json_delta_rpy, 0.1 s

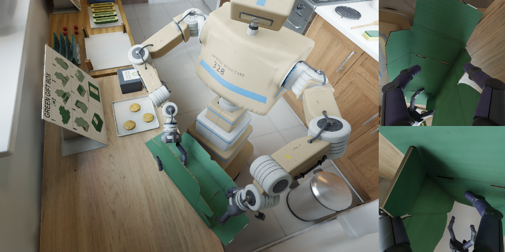R 510 38 780, 57 60 -57, -81 51 -28, 84, tips 0 -51 146, 0 50 146. L 522 294 849, 5 -24 -97, 98 21 0, 78, tips 0 48 146, 0 -47 147. Base. Camera 778 284 1608, -47 -33 -82, -65 76 7

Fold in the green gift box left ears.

{"right": {"position": {"x": 0.3, "y": -0.2, "z": -0.2}, "grip": 0.69}, "left": {"position": {"x": 13.0, "y": -3.6, "z": -9.0}, "rotation": {"roll": 0.0, "pitch": 0.1, "yaw": 0.4}}}
